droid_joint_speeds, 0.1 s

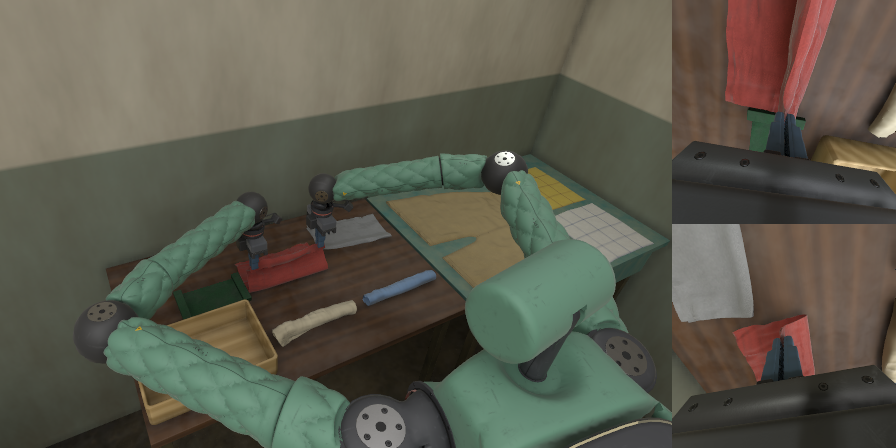R joints 104 15 -113 84 -75 72 -35, 847 65 93, 0 0 -100, -99 -15 0, 3. L joints 90 51 -92 100 89 -88 -33, 806 288 92, -1 0 -100, -99 -14 1, 3. Torso joints 585. Camera -224 486 1073, 72 -32 -62, -35 -93 7

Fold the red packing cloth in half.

[-0.21, -0.15, -0.03, -0.40, -0.05, -0.05, -0.21, 0.95, -0.15, -0.14, -0.03, -0.32, -0.10, 0.14, -0.18, 0.96, 0.028]
